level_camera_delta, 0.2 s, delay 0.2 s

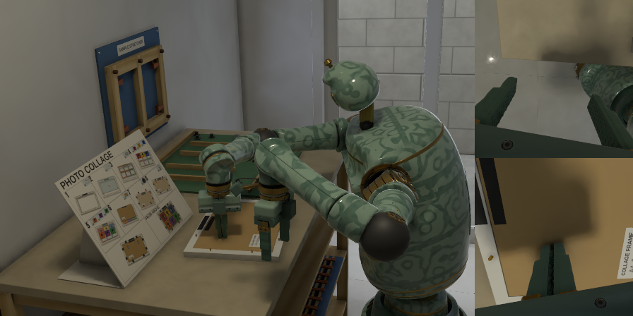R -84 761 1485, 1 100 0, 100 -1 -2, 3. L 47 660 1215, -1 100 0, 47 0 88, 86. Base. Camera 791, -2 35 94, 100 6 0

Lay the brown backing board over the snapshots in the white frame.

R500500500500500500518 L500500500 B500500500
